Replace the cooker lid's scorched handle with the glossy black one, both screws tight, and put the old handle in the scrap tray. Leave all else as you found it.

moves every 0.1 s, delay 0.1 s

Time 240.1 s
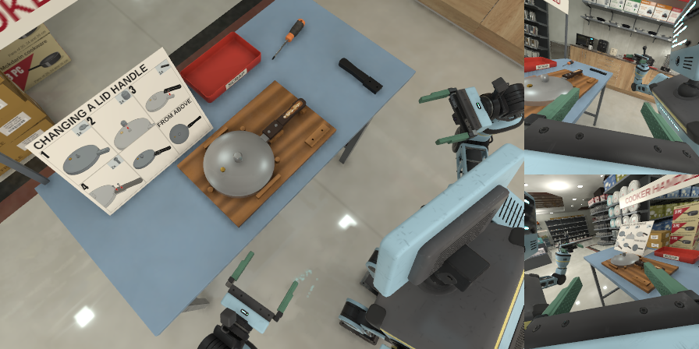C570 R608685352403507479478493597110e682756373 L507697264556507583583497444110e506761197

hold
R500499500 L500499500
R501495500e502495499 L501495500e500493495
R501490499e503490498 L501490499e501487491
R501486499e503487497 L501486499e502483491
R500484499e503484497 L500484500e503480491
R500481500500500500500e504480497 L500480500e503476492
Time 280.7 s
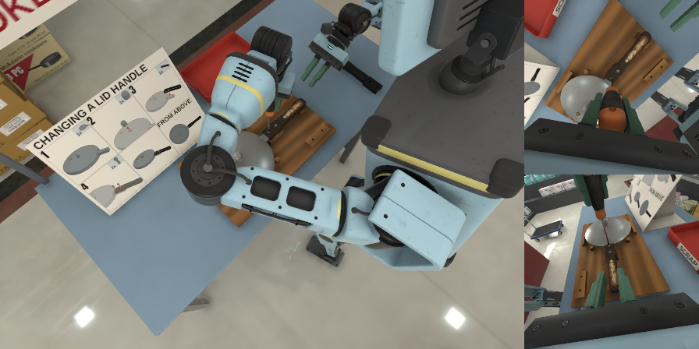C570 R536708399440553440429500571021e639677463 L507693370501600499598499479033e477641300

L498502501500441501500e500494498
L498502500500440502500
L498502500500440502500
L498502499500441502500
L498502499500441502500e501493497
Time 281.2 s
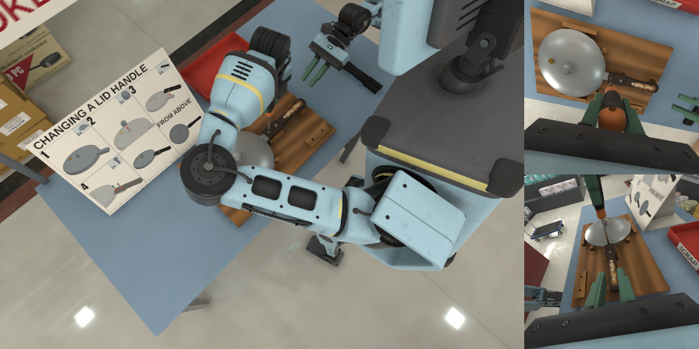C570 R536708399440553440429500571021e639677463 L507692370502600499561500579033e477638300

L498502499500442502500
L499502499500443502500
L499502499500444502500
L499502499499444502500e501491500
L499500499499462501500
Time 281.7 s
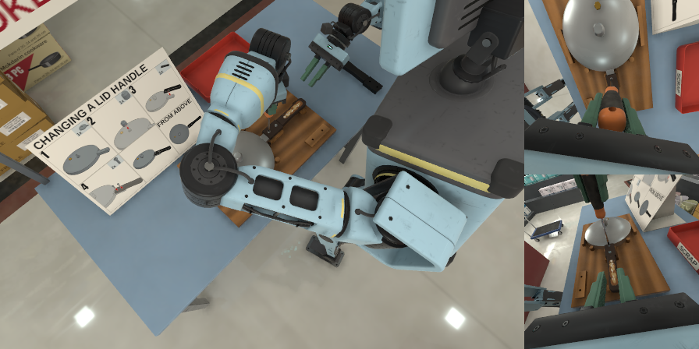C570 R536708399440553440429500571021e639677463 L507692370501600501458500591033e478635298

L499497499499491501500
L499495500499520501500
L499496500500542500500
L500499501500554500500
L500500501500557500500e499505500
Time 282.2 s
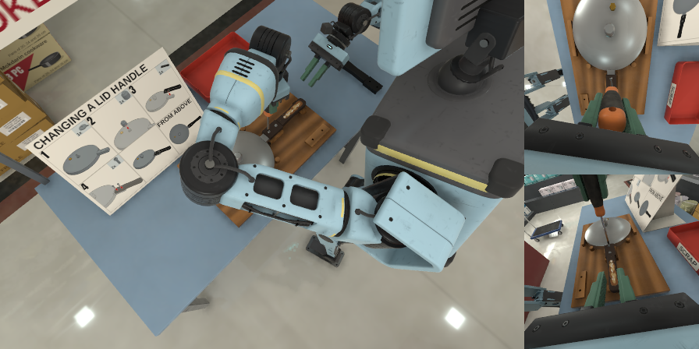C570 R536708399440553440429500571021e639677463 L506691370501600500458500591033e478634298

L500500501500556500500
L500500501500556499500
L500500501500557499500
L500500501500557500500
L501500501500557500500e500503502
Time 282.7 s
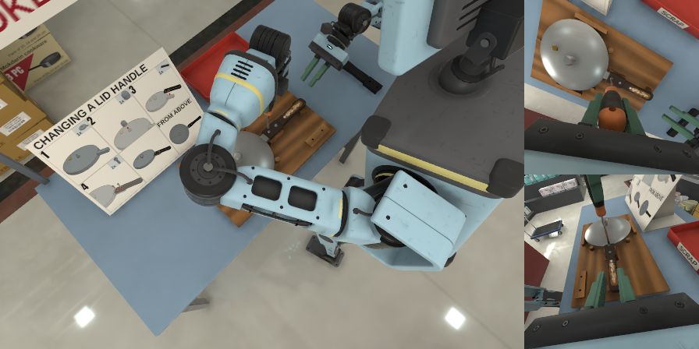C570 R536708399440553440429500571021e639677463 L506691370501600500561500579033e477638299

L501500500500557499500
L501500500500558499500
L501500500500557500500
L501500500500556500500
L501500499499557499500e500502501
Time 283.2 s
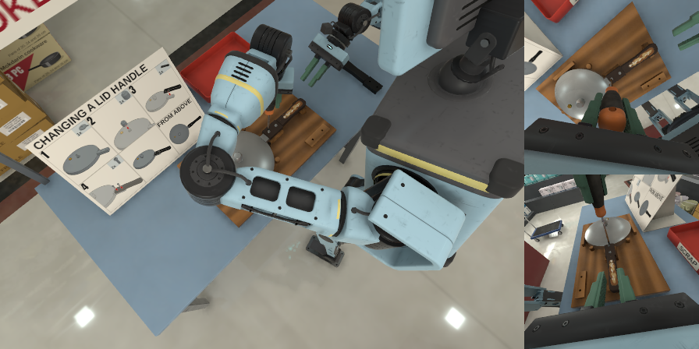C570 R536708399440553440429500571021e639677463 L507691371500600500598500481033e477641300

L501500499499557499500
L500499500500557499500
L500500500500557499500
L500500499500557500500e500502499
L501500499500557500500
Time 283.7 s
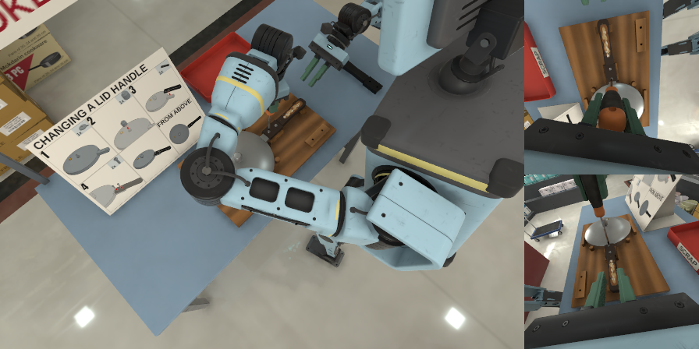C570 R536708399440553440429500571021e639677463 L507691370500600499529499404033e477643300

L500500499500557499500
L500501499500557499500
L499500499500557500500
L500502500500542500500
L500505500500518500500
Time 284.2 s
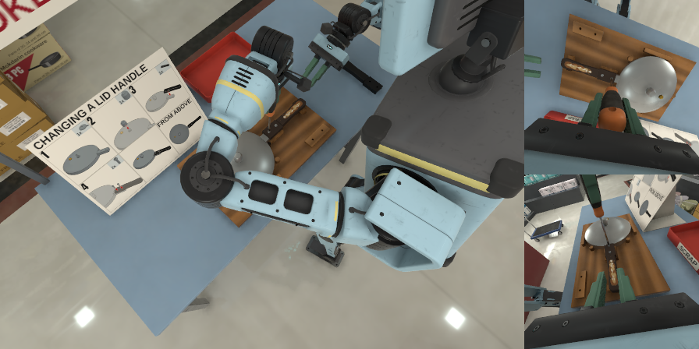C570 R536708399440553440429500571021e639677463 L507691370500600500428500431033e477646300

L500505500500504500500
L500503500
hold
hold
L500502500500476500500e500496500
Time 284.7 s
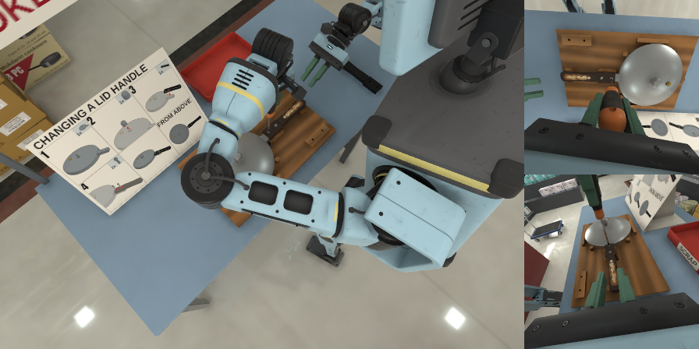C570 R536708399440553440429500571021e639677463 L507692370499600500418500443033e477647300

L500503501500453500500
L500503501500445500500
L500503501500444500500
L500503501500442500500
L500503501500441501500e500495500
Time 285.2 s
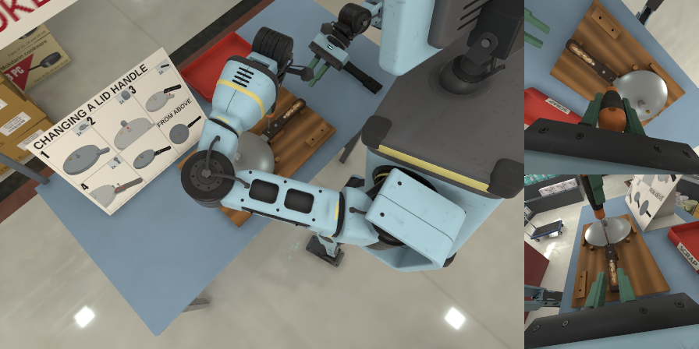C570 R536708399440553440429500571021e639677463 L507692370500600499480499402033e477645300

L500503501501441501500
L499503501501441501500
L499503501501440501500
L499503501501441501500
L498503501501441501500e500495498
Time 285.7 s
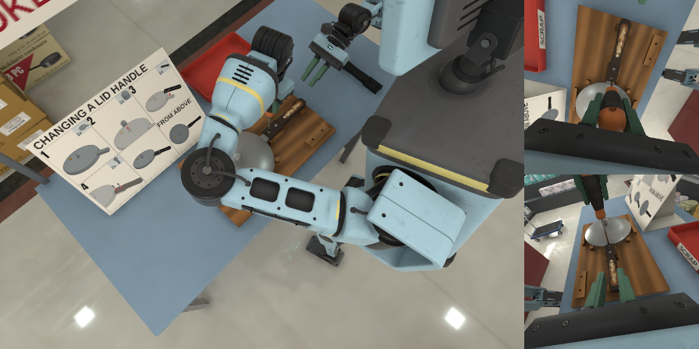C570 R536708399440553440429500571021e639677463 L507692370500600499579499439033e477643301

L498503501501440501500
L498503501501440501500
L498503501501441502500
L498503500500440502500e500494498
L498503500500440502500
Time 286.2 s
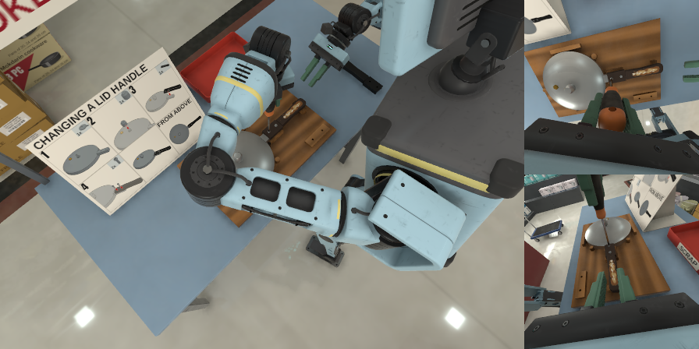C570 R536708399440553440429500571021e639677463 L507692370501600499590499544033e477641300

L498503500500441502500
L498503499500441502500
L498503499500442502500
L498503499500443502500e501492498
L499503499500443502500
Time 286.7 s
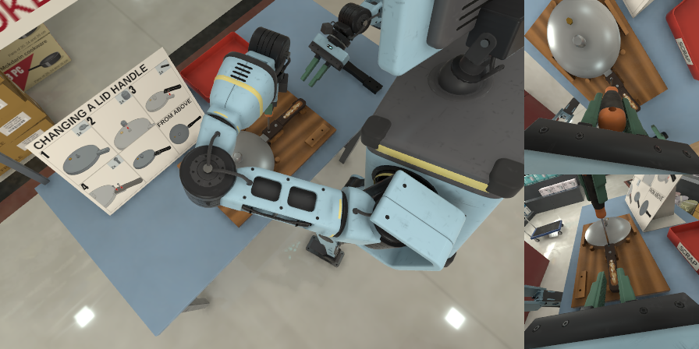C570 R536708399440553440429500571021e639677463 L506692370502600500500500600033e477638299

L499503499500443502500
L499500499499461501500
L499497500499491501500
L499495500500520501500
L499496500500542501500
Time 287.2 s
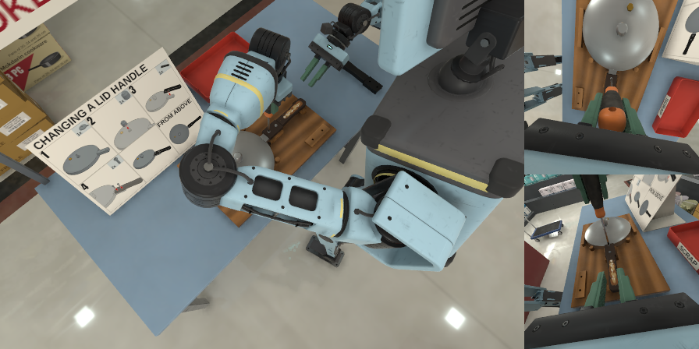C570 R536708399440553440429500571021e639677463 L506692370501600500433501574033e478636298

L500499500500553500500
L500500501500556499500e500504502
L500500501500557500500
L500500501500557500500
L501501501500557499500
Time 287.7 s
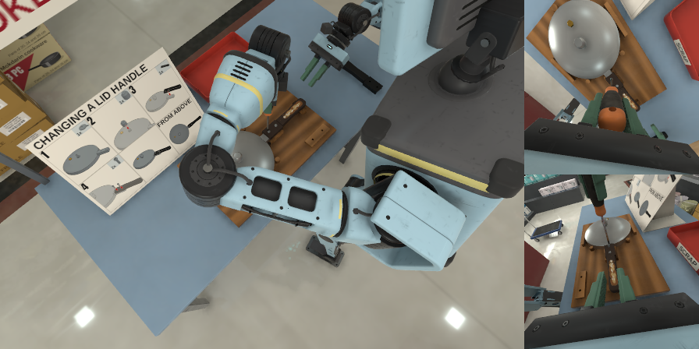C570 R536708399440553440429500571021e639677463 L506691370500600500522500598033e477638299

L501500501500557499500
L500500501500557500500
L500500500500557500500e500502502
L501500500500557499500
L501499500500557499500
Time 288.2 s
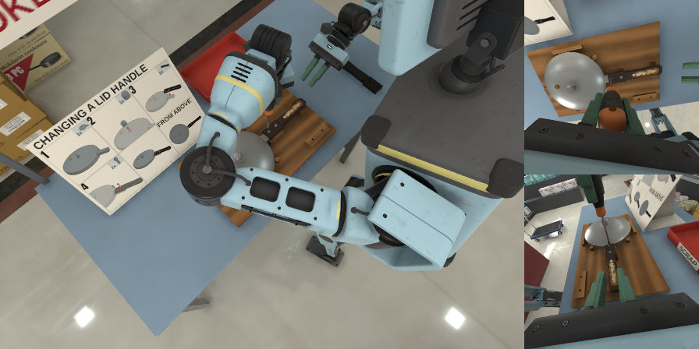C570 R536708399440553440429500571021e639677463 L506691370500600499597500525033e477641300

L501500500500557500500
L501500500500557500500
L501500499500557499500e500502500
L500500499500557499500
L500500499500557500500
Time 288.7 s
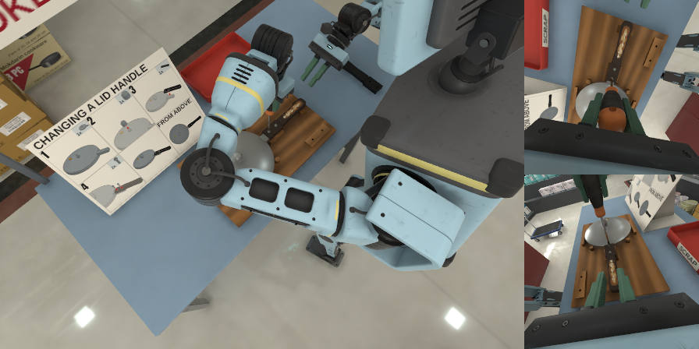C570 R536708399440553440429500571021e639677463 L507691370500600500566500425033e477643300

L500500499500557500500
L500500500499557500500
L500500499499557499500e500501500
L500500499500557499500
L500500499500557499500
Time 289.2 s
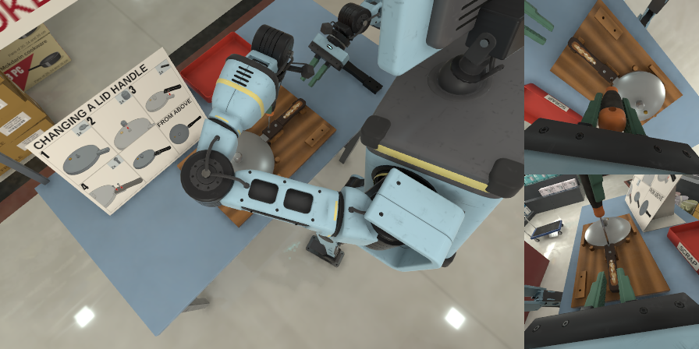C570 R536708399440553440429500571021e639677463 L507691370500600499464499407033e477645300

L500502499500542500500
L500505500500518500500
L500506500500504500500
hold
hold
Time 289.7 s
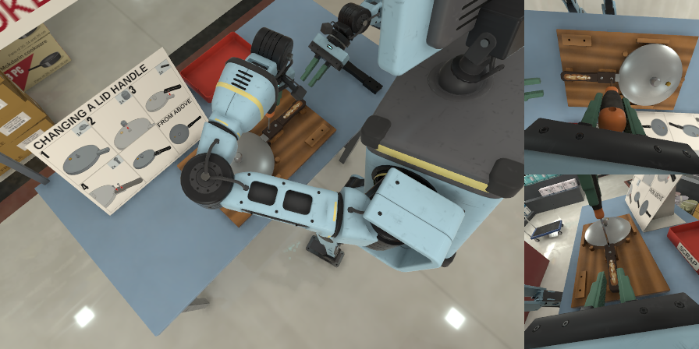C570 R536708399440553440429500571021e639677463 L507692370500600500418500443033e477647300

hold
L500503500500476500500
L500503501500453500500e500497501
L500503501500445500500
L500503501500444501500
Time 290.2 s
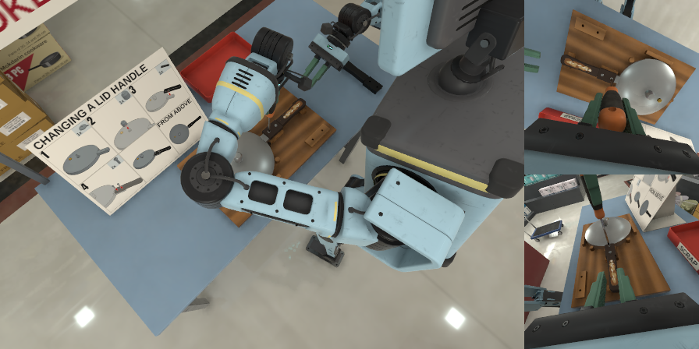C570 R536708399440553440429500571021e639677463 L507692370500600500450500413033e477647300

L500503501500444501500
L500503501500444500500
L499503501501444500500e500497498
L499503501501443501500
L499504501500443501500
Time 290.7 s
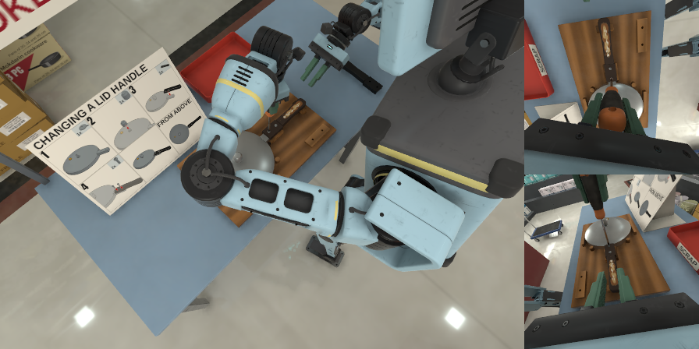C570 R536708399440553440429500571021e639677463 L507692370500600499551499414033e477645301

L499504501500444501500
L499504501501444501500
L498504501501444501500e500496498
L498504501501444501500
L498504500500444501500
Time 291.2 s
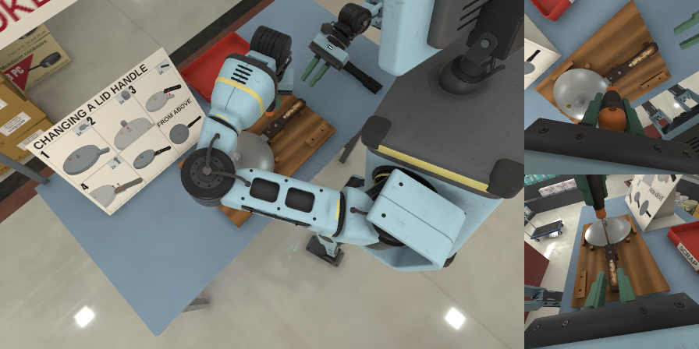C570 R536708399440553440429500571021e639677463 L507692370501600499600499503033e477643300

L498504500500444502500
L498504500500444502500
L498504499500444502500
L498504499501443502500e500494497
L498504499500443502500e500493497
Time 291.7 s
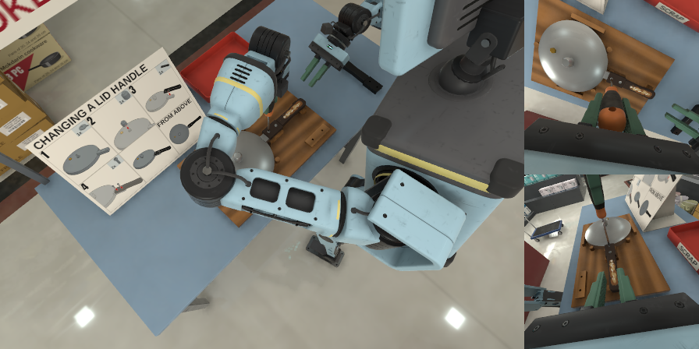C570 R536708399440553440429500571021e639677463 L506692370501600500547500588033e477642300

L498503499500447501500e501495500
L498500499500463501500
L499497500500481501500
L499494500
L499494500499502502500
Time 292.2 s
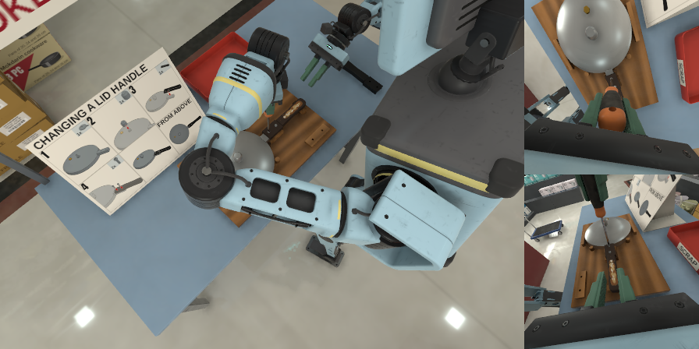C570 R536708399440553440429500571021e639677463 L506692370502600500482500598033e477639298

L500497501499524501500
L501499501500546500500
L501499501500555499500
L501499501500556499500
L501499502500556499500
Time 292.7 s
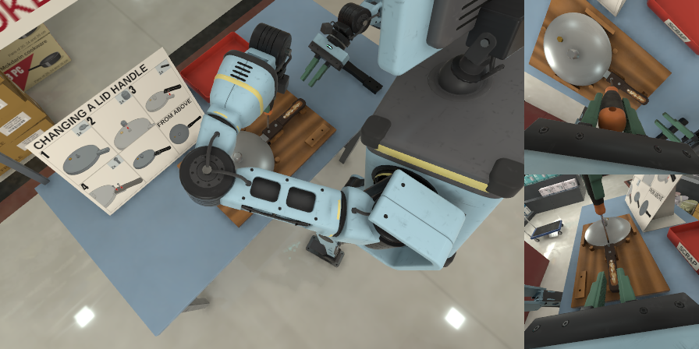C570 R536708399440553440429500571021e639677463 L506690370500600500548500588033e477640299

L502499503500556499500e501502504
L504499504500557500500
L505499505500557500500
L506500505500556499500
L507500505500556499500
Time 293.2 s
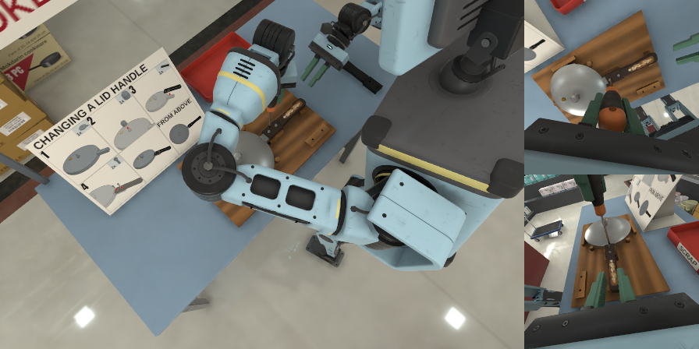C570 R536708399440553440429500571021e639677463 L508689372500600499600500498033e478642302

L507500505500557499500
L506500506500557500500e502501508
L505500505500557500500e502500507
L505500504500557499500e502502507
L504500503500557499500
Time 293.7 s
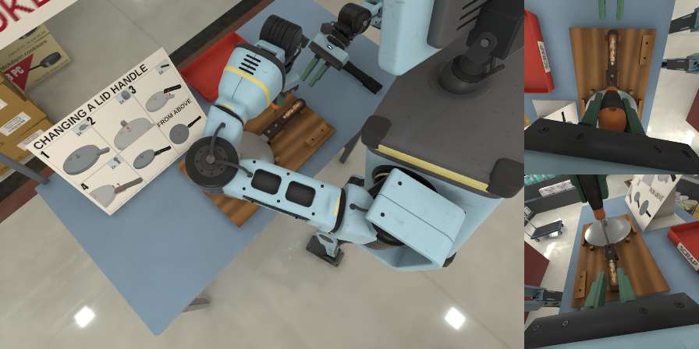C570 R536708399440553440429500571021e639677463 L512690375499600500545500411033e479644306

L503501501500557500500
L502501500500557500500
L501501500499557499500
L500500500499557499500
L500500500500553500500
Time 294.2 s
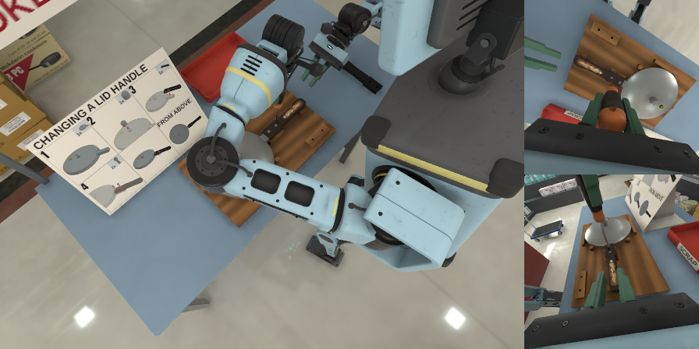C570 R536708399440553440429500571021e639677463 L513690376500600500441500419033e479646308

L500500499500532500500
L500500499500511500500
hold
hold
L499504500
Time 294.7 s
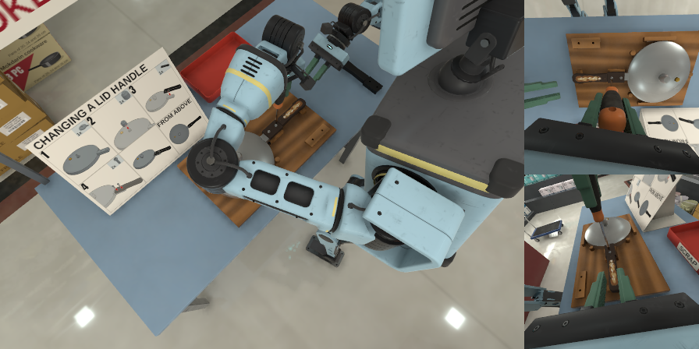C570 R536708399440553440429500571021e639677463 L513690375500600500414500449033e479648308

L499507499
L500509499
L500508500500499500500
L500505500500493500500
L500503500500485500500e500497500
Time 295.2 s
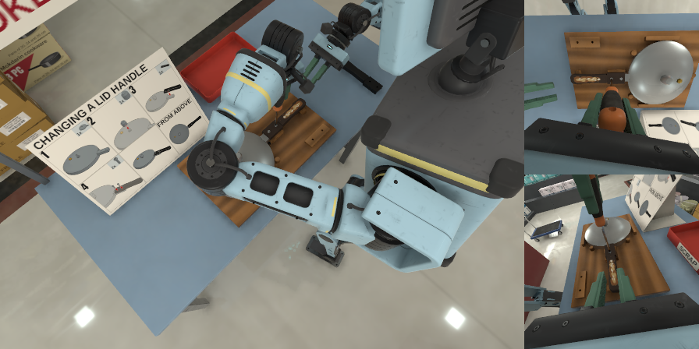C570 R536708399440553440429500571021e639677463 L512693375500600500415500447033e479649307

L500503500500482500500
L500503500500483500500
L500503500500489500500
hold
hold
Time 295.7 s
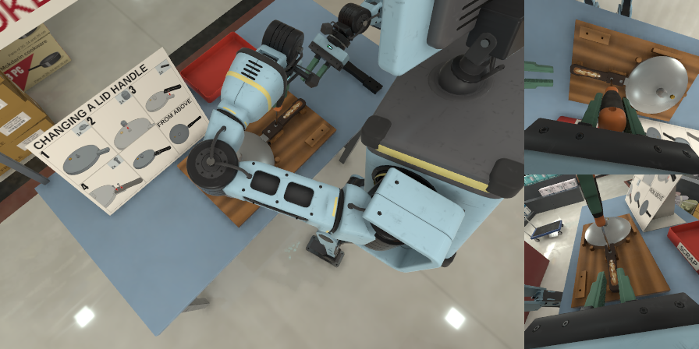C570 R536708399440553440429500571021e639677463 L513693375499600500431500427033e479648307

L500503501500476500500
L500503501500453500500
L500503501500446500500
L500503501500445501500
L500503501500444501500
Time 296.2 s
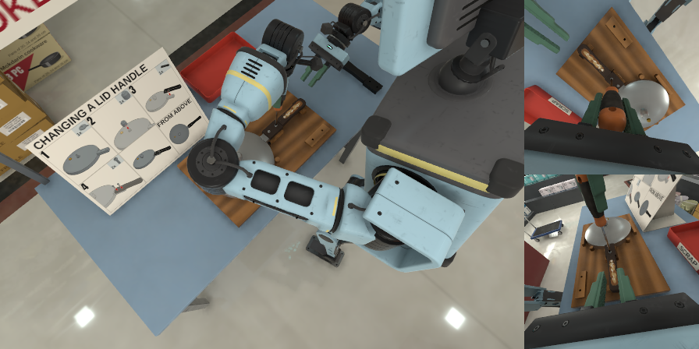C570 R536708399440553440429500571021e639677463 L513693376500600499491499400033e479648308

L499503501501444501500
L499503501501444501500e500497499
L498503501501444501500
L498503501500445501500
L498503501500444501500
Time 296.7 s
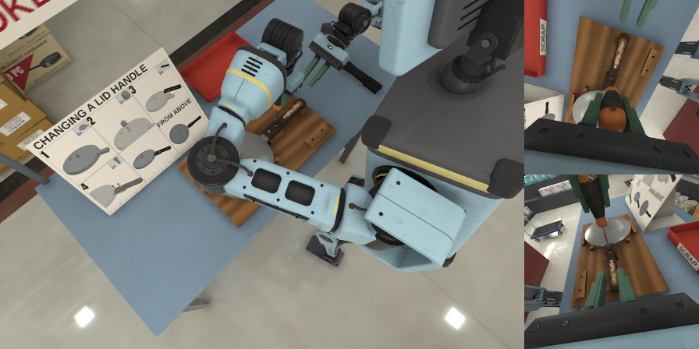C570 R536708399440553440429500571021e639677463 L513693376500600499582499443033e479647308

L498503501501444501500
L498503500501444501500e499496498
L498503500500444501500
L498503500500445502500
L499503500500445502500
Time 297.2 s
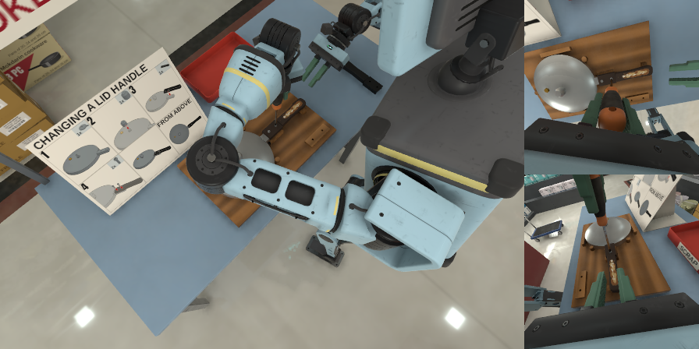C570 R536708399440553440429500571021e639677463 L512693376501600499590499543033e479645307

L498503499500444502500
L498503499500444501500
L498503499500444501500
L499503499499444502500
L499503499499444502500e501493499
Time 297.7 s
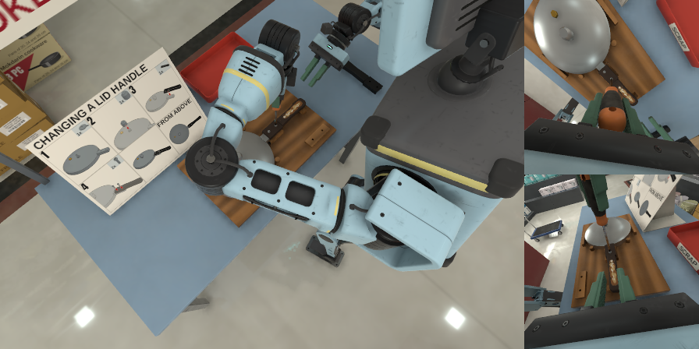C570 R536708399440553440429500571021e639677463 L512693376502600500507500600033e479644306

L499503499499445501500
L499502499500449501500
L499499499
L499496500499503501500
L499495500499530501500
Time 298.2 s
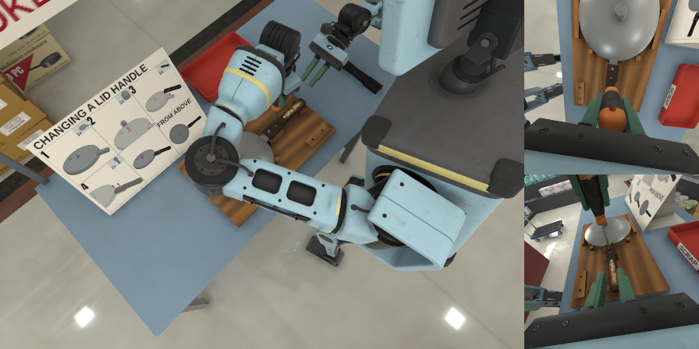C570 R536708399440553440429500571021e639677463 L512693375501600501438500578033e479642305

L500497501500548500500
L500500501500555499500
L500500501500557500500
L500500501500557500500
L501500501500557500500
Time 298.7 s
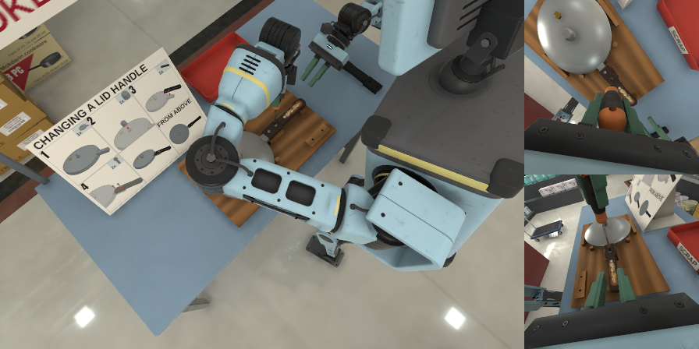C570 R536708399440553440429500571021e639677463 L512692376500600500527500596033e479644307

L501500501500557499500e500501502
L501500501500557499500
L500500500500557500500
L501500500500557500500
L501500500500557499500
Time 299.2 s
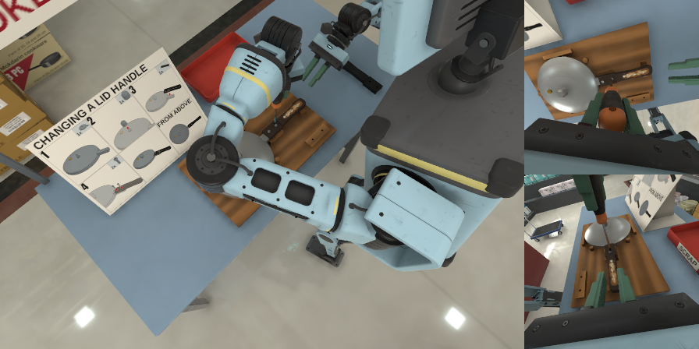C570 R536708399440553440429500571021e639677463 L512692376500600500598500521033e479645308

L501500500500557499500
L500500500500557500500
L501500500500557500500
L501500499499557500500e500499500
L501500499499557500500
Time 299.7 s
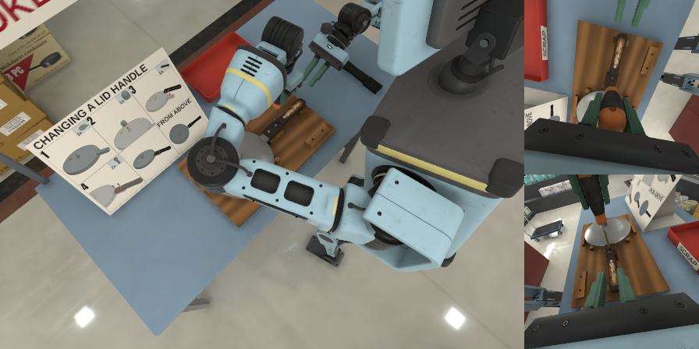C570 R536708399440553440429500571021e639677463 L512692376500600500563500422033e479647308

L501499499500557499500
L500500499500557499500
L499500499500556499500
L500500499499556500500
L500500499500557500500
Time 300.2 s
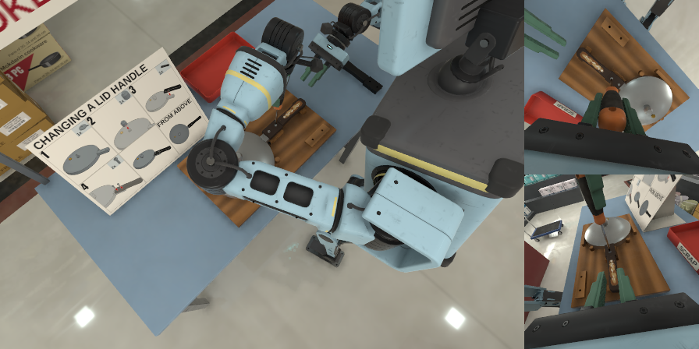C570 R536708399440553440429500571021e639677463 L512692375500600500461500408033e479649308

L500501500500554500500
L499504500500533500500
L500506500
L500504500
L500502500500500500500
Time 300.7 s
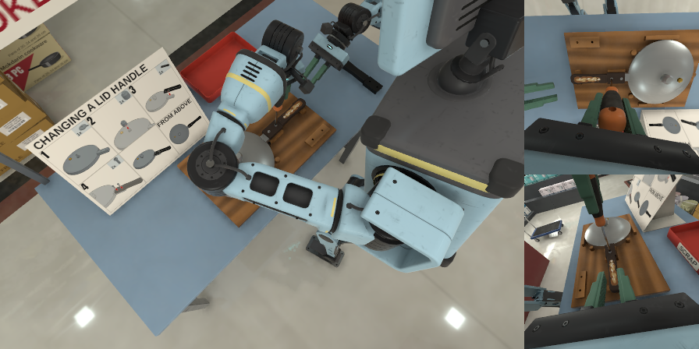C570 R536708399440553440429500571021e639677463 L513693375499600501414500449033e479651307

hold
hold
L500503500500476500500e500483498
L500503501500452500500
L500503501500444500500
L500503501500444501500
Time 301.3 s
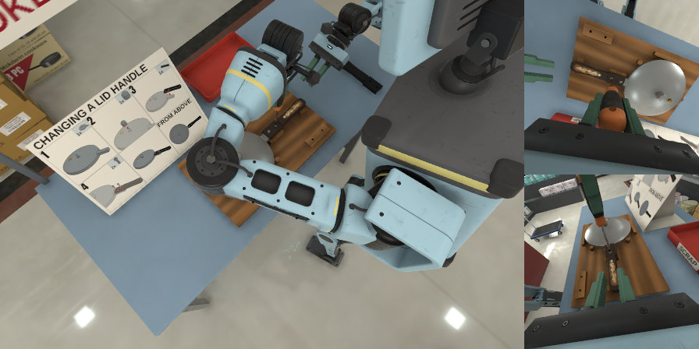C570 R536708399440553440429500571021e639677463 L513693375499600500445500416033e479646307

L500503501500443501500e500495500
L499503501500441500500
L499503501501441501500
L499503501501441501500
L499503501501441501500
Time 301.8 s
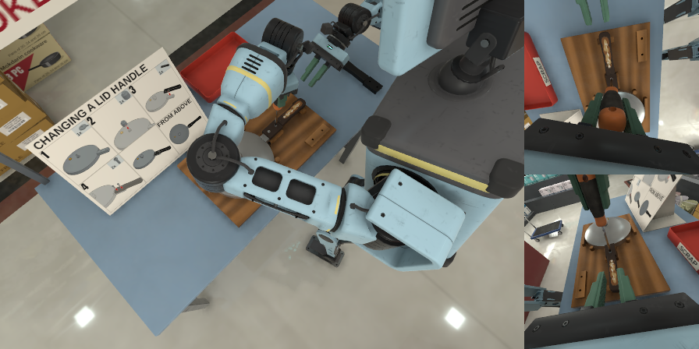C570 R536708399440553440429500571021e639677463 L513693376500600499549499413033e479644308

L498503501500441501500e500495499
L498503501500440501500
L498503500501441501500
L499503500501441502500
L498503500500440502500
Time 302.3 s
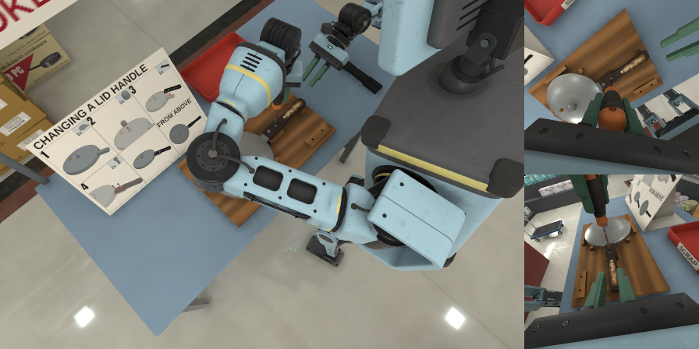C570 R536708399440553440429500571021e639677463 L512693376501600499600499506033e479642307

L498503500500440501500
L498503500500440501500e500493497
L499503499500441502500
L499503499500441502500
L499503499500442502500
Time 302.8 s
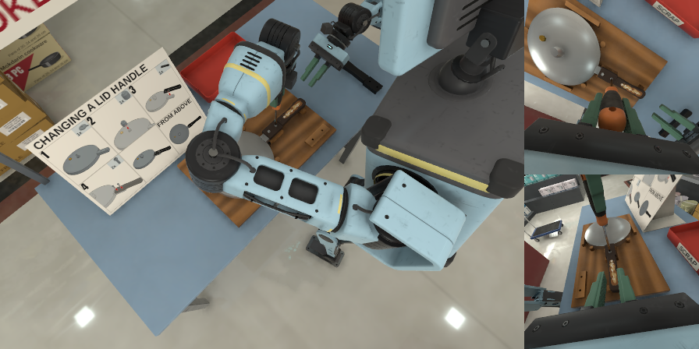C570 R536708399440553440429500571021e639677463 L512693376501600500538500592033e479639306

L499503499500443501500
L499503499500443501500
L499503499499443501500e501492499
L499500499499462501500
L499497500499491501500
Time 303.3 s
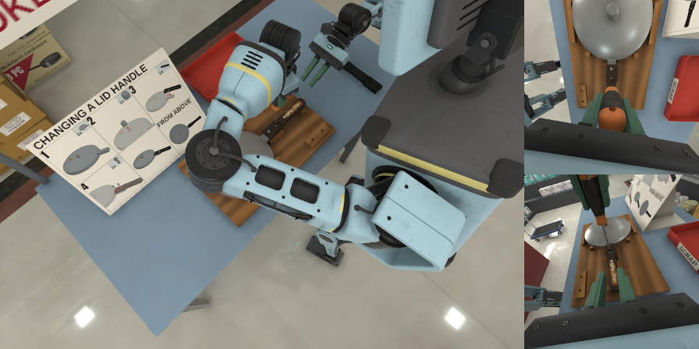C570 R536708399440553440429500571021e639677463 L512693376501600501439500580033e479636305

L499495500499519501500
L499496500500542500500
L500499501500554499500
L500500501500556500500
L500500501500556500500
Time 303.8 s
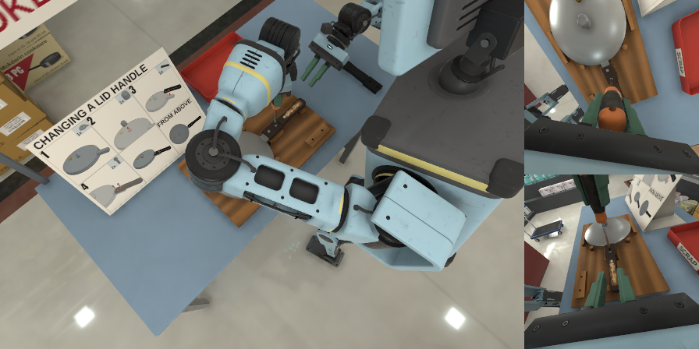C570 R536708399440553440429500571021e639677463 L512691376501600500496500600033e479637306

L501500501500557499500e500504501
L501500501500557499500
L500500501500557500500
L500501500500557500500
L501500500500557499500
